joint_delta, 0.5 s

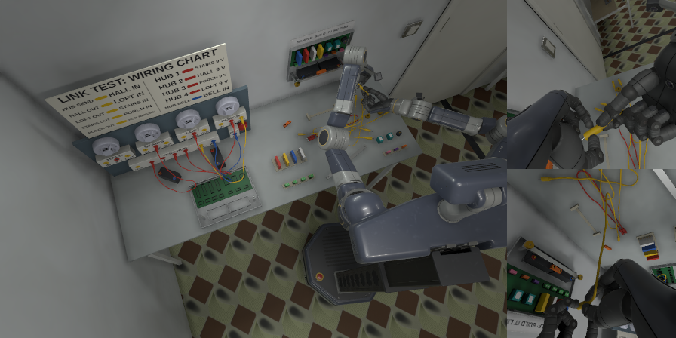R joints 33 85 -91 96 57 -32 -131, 611 26 347, 80 58 13, -5 28 -96, 0, tips 14 38 125, 16 55 126, 7 44 67, -10 42 60, -21 41 54. L joints 0 83 -25 41 48 -98 -30, 636 45 342, -15 10 -98, -55 82 17, 5, tips 18 -32 107, 19 -58 108, 7 -45 62, -10 -43 56, -22 -42 51. Torso joints 690. Base. Camera -113 537 1474, 36 -1 -93, -11 -99 -3

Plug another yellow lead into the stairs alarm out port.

R500500500500500500500501t501506498i501494498m500500500r500500500l500500499 L500500500500500500500509t499505500i498491500m500502511r500504507l501503508
